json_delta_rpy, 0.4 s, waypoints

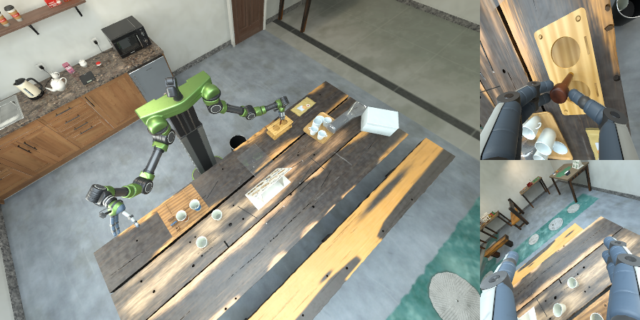R 578 -655 826, 84 -20 -51, -42 -83 -37, 126, tips 0 -75 146, 12 74 147, -12 74 147. L 283 825 209, 26 -11 -96, -88 39 -29, 24, tips 0 22 144, 12 -18 145, -12 -21 146. Base. Camera 1106 -255 1850, -39 25 -89, 63 77 -6

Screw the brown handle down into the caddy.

{"right": {"position": {"x": 0.2, "y": -0.2, "z": -0.2}, "rotation": {"roll": 0.1, "pitch": 0.0, "yaw": 0.0}, "thumb": {"thumb_x": 0.0, "thumb_y": 0.1, "thumb_z": 0.0}, "index": {"index_x": 0.0, "index_y": -0.1, "index_z": 0.0}, "middle": {"middle_x": 0.0, "middle_y": -0.1, "middle_z": 0.0}}, "left": {"position": {"x": -0.5, "y": -2.4, "z": 0.2}, "rotation": {"roll": -0.3, "pitch": 0.8, "yaw": 53.2}, "grip": 0.17, "thumb": {"thumb_x": 0.0, "thumb_y": 0.0, "thumb_z": 2.0}, "index": {"index_x": 0.0, "index_y": 1.0, "index_z": 2.0}, "middle": {"middle_x": 0.0, "middle_y": 4.0, "middle_z": 0.0}}, "base": {"forward": 0.0, "left": 0.1, "turn_left": 0.0}}
